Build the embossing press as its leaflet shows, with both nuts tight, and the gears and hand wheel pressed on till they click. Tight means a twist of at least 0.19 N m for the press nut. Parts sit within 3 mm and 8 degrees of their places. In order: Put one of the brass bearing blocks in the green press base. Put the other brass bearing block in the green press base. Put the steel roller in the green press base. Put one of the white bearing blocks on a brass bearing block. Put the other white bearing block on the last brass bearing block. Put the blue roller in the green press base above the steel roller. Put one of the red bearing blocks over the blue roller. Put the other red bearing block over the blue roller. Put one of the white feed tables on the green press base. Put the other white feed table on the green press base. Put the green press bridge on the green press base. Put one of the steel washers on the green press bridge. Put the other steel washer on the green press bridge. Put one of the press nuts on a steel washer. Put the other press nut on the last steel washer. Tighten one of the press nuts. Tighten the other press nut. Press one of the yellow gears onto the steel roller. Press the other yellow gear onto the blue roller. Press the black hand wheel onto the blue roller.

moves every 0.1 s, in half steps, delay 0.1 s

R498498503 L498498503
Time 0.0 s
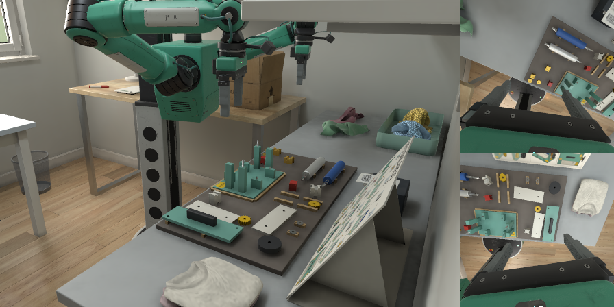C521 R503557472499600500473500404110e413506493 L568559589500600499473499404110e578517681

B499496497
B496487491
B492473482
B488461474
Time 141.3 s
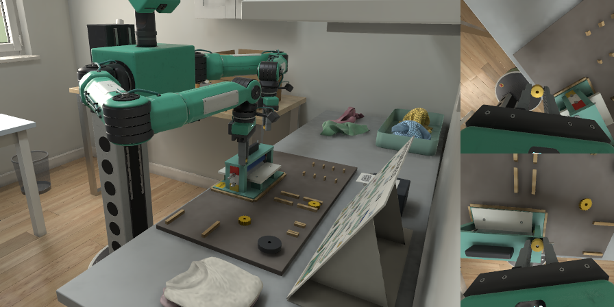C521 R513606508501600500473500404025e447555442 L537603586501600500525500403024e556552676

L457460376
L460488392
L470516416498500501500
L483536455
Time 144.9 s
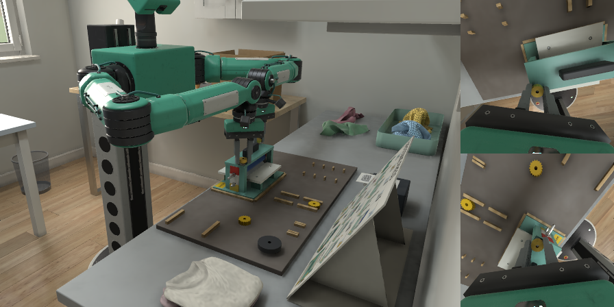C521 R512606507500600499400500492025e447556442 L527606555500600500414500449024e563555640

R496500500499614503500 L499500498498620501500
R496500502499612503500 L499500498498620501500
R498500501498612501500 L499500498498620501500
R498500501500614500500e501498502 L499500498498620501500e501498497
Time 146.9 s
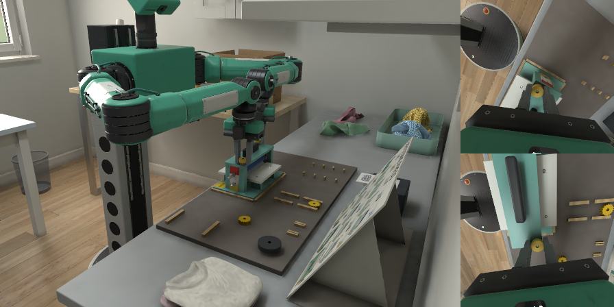C521 R513606508501600501590499457025e446554442 L527606555501600501598499481023e563556639

hold
L498498501500500500500
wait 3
R497500499500454500511 L497498499500452500513
R497500499500406500500 L497500499500406500500
R498498501500382500500 L497500499500384500500
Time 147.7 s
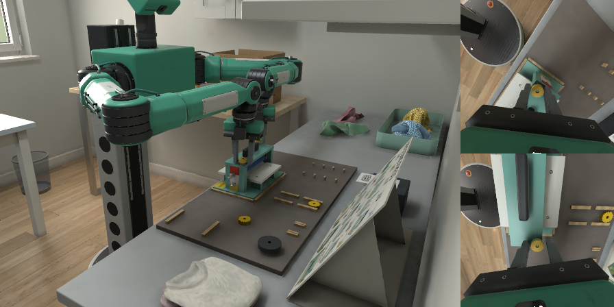C521 R512606508501600501597499477036e446555442 L527606554501600501600499503036e563556639

R498496501500382500500 L498498501500384500500e500498500
R498498501502382499500 L499498503500380500500
R498498501502384499500 L499498503500382500500
R498498501502382499500e500498500 L498498501500382500500e500498500
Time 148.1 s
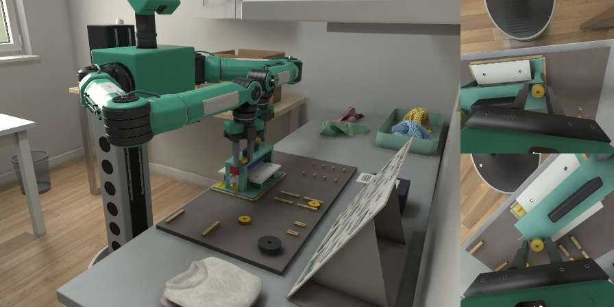C521 R512606508500600501575499566036e447556442 L527606554500600501556500583036e563556639

R498498501500382500500 L498498501500382500500
R498498501499382498500 L498498501500382500500
R498498501501380497500 L498498501500382500500
R498498501502382499500 L498498501502382499500e501496497
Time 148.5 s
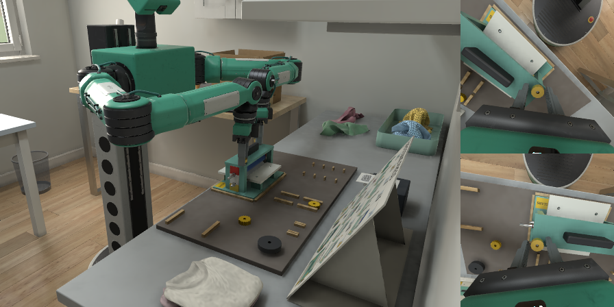C521 R512606508500600500500500600036e447556442 L527606554499600500475500597036e563556640

R498498501500384500500e503500501 L498500501502382499500
R498498501500382500500 L497498499500382500500
R498498501502382499500 L498496501500384500500
R498500501502382499500 L498498501500382500500
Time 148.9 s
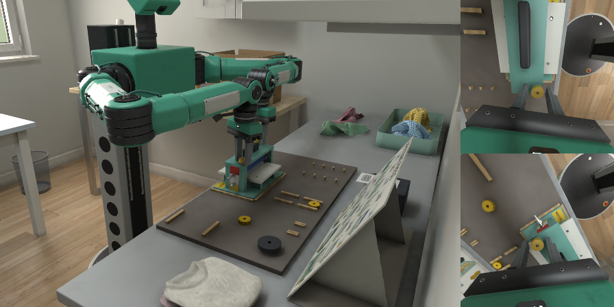C521 R512606508499600500425500566036e447556443 L527606554500600499411500545036e563555640

R497498499502384499500e500496500 L500498500500382500500
R497498499500382500500 L498498501500382500500
R498498501499382498500 L498498501500384500500e501494497
R499498503501382497500 L498500501500382500500
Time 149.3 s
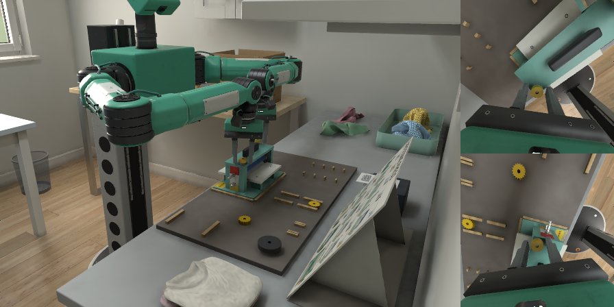C521 R512606507500600499400500499036e447555442 L527606554500600499404500474036e563555640

R498498501502382499500 L498498501500382500500
R498498501500382500500 L498498501500382500500
R498498501500382500500 L498498501500382500500e500498496
R498498501500384500500 L498498501500384500500
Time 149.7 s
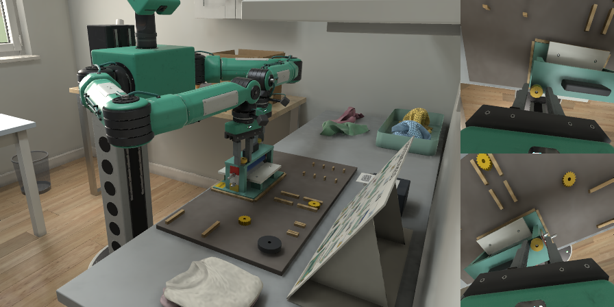C521 R512606508501600499443500418036e447556442 L527606554501600499465500406036e563555640

R498498501500382500500 L498498501500382500500
R498498501500382500500 L498498501500382500500e501500497
R498498501502390499500 L498498501500390500500
R498498501502428499500 L498498501500428500500
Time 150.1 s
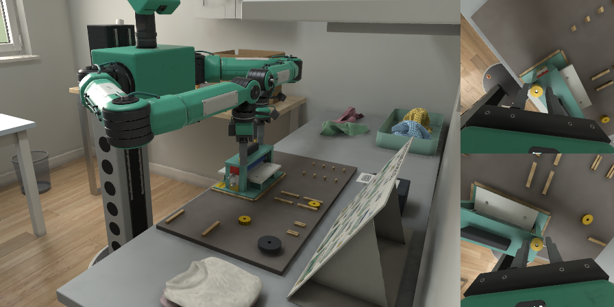C521 R512606507501600500522500402036e446556442 L527606554501600500546500411036e563554639

hold
L499498503500496500500
hold
hold
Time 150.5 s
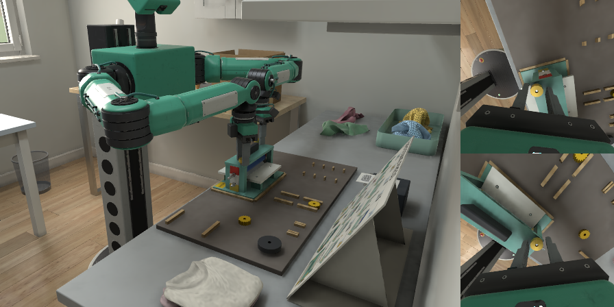C521 R512606507501600501534500406036e446557442 L527606554501600500556500417036e563554639

hold
R499498503
hold
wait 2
R498500501498546501464 L498500501500546500464e502498499
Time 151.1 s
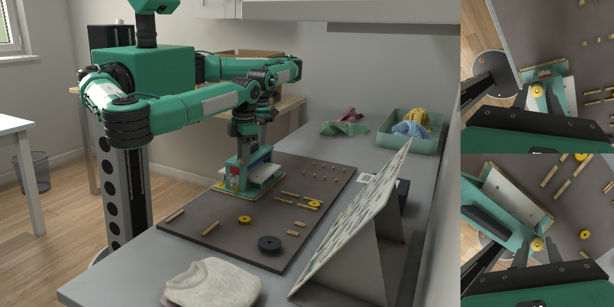C521 R512606508501600501533500406036e446557442 L527606554501600500556500417036e563554639

R498500501498594501500 L498500501500594500500
R498498501500614500500e504496503 L499498498498616501500
R498498501500618500500 L499498498498618501500
R498498501500618500500 L499498498498618501500e502502499
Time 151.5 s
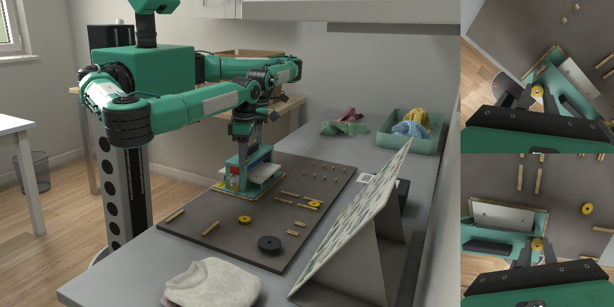C521 R512606508501600500472500404023e447556442 L527606555501600500497500400024e563554640

R498498501498618501500 L497498499500620500500
R498498501498618501500 L497498499498618501500
R498498501498618501500e504496503 L497498499498618501500e502504499
R498498501498618501500 L497498499498620501500
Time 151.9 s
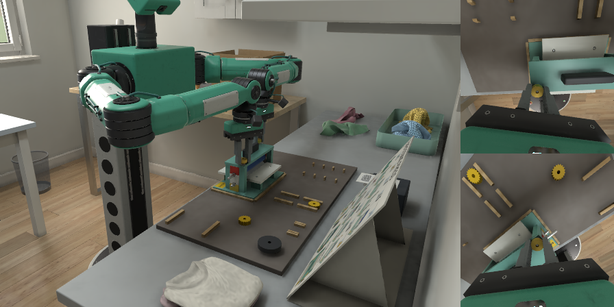C521 R512606508501600499405500468023e447556442 L527606555500600500417500445023e563555640

R498498501498618501500 L497500499498618501500
R498498501498618501500 L497500499498616501500e501498502
R498498501500618500500 L497500499498618501500
R498498501500618500500e504494503 L497500499498618501500
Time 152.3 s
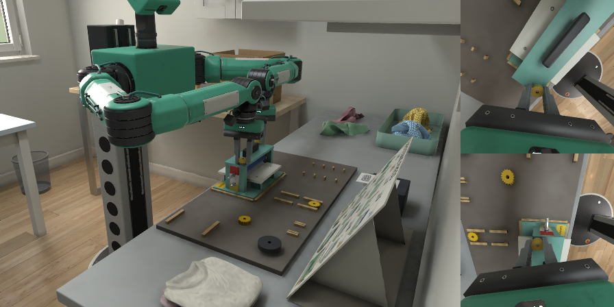C521 R512606508500600499408500540023e447556443 L527606555500600500401500516023e563555640

R498498501501616502500 L497500499498618501500
R499498503501618502500 L497500499498618501500
R499498503499618503500 L497500499498618501500
R499498503498618501500 L497500499500618500500e501500497
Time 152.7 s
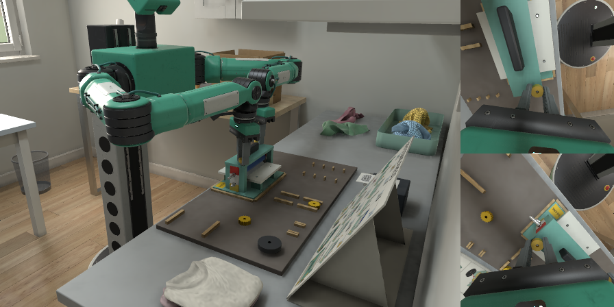C521 R512606508499600500469500595023e447555442 L527606555500600500446500584023e563555640

R499498503500618500500 L497500499500618500500
R499498503500618500500 L497500499498618501500
R499498503498618501500e499498498 L497500499498618501500
R499500503498616501500 L497500499498616501500
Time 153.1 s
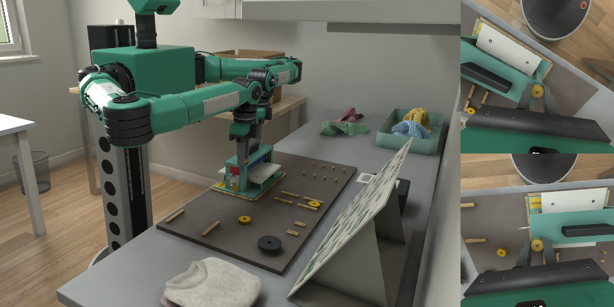C521 R512606508500600501550499586023e447556442 L527606555500600501527499596023e563556640

R499500503498620501500 L497500499498620501500e499498494
R499500503498618501500e500498500 L497500499500618500500
R499500503500616500500 L497500499499616503500
R498500501500616500500 L497500499499616503500
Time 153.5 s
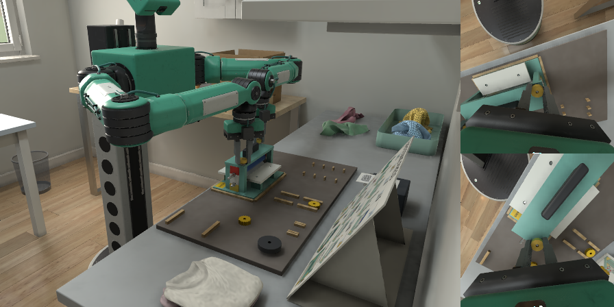C521 R512606508501600501598499519023e446555442 L527606555501600501590499543023e563555639

R498500501499610503500 L497500499498610501500
R498500501501572502500 L497500499498572501500
L497500499500530500500
R499498503500504500500
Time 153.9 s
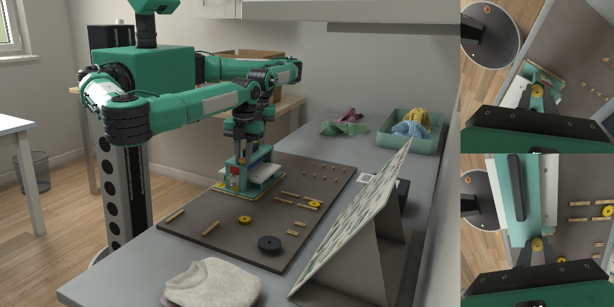C521 R512606508501600501591499458023e446555442 L527606555501600501598499482023e563556639

R498498501500500500500
hold
L498498501500500500500
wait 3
R498498501500454500513 L497498499500450500513
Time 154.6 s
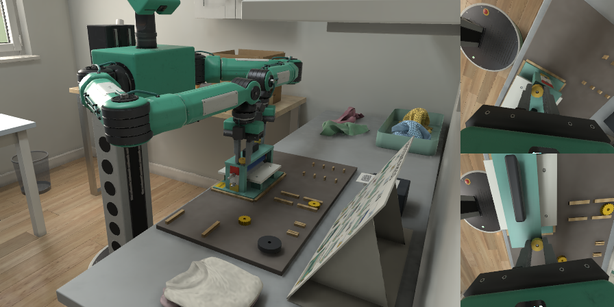C521 R512606508501600501591499458023e446555442 L527606555501600501598499480023e563556639

R498498501500406500500 L497500499500404500500
R498498501500384500500 L497500499500384500500
R499500503502384499500 L498498501500384500500e500496500
R499500503502382499500e503498501 L498498501500382500500
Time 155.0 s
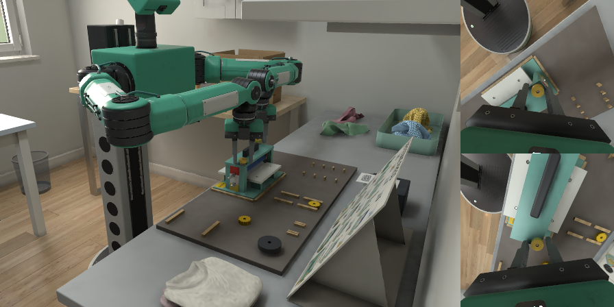C521 R512606508500600501600500509036e447556442 L527607554500600501594499534036e563557639

R498498501502382499500 L498498501500382500500
R498496501499382498500 L498498501500382500500
R498498501500382500500 L498498501502382499500
R498498501502382499500 L498498501502382499500
